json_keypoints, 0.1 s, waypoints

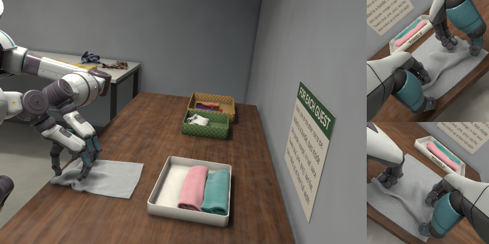R 693 -280 839, -4 0 -100, 99 12 -4, 54, tips 21 21 153, 30 95 155, 6 95 154. L 667 -134 823, 0 0 -100, -98 21 0, 40, tips 22 -30 153, 30 -92 154, 6 -90 154. Base. Camera 1151 -1237 1402, -10 94 -33, 99 14 9
{"right": {"points": [697.0, -279.8, 958.5, 656.0, -284.7, 840.0, 729.1, -275.9, 837.2], "thumb": [21.4, 20.9, 153.2], "index": [29.9, 95.1, 154.6], "middle": [5.9, 94.9, 154.3]}, "left": {"points": [668.0, -133.6, 942.7, 638.0, -127.3, 822.9, 697.0, -139.8, 822.6], "thumb": [21.6, -30.2, 153.1], "index": [29.8, -92.4, 154.3], "middle": [5.7, -89.6, 153.9]}, "base": [0.0, 0.0, 0.000]}

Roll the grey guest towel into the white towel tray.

{"right": {"points": [696.3, -279.9, 949.6, 655.5, -284.8, 831.0, 729.0, -275.9, 828.4], "thumb": [21.5, 20.6, 152.9], "index": [29.8, 95.3, 154.7], "middle": [5.9, 95.8, 154.4]}, "left": {"points": [666.9, -133.7, 942.8, 638.5, -127.3, 822.5, 697.8, -139.9, 823.1], "thumb": [21.9, -30.8, 153.2], "index": [29.9, -91.9, 154.3], "middle": [5.7, -89.7, 154.0]}, "base": [-0.1, 0.3, 0.000]}
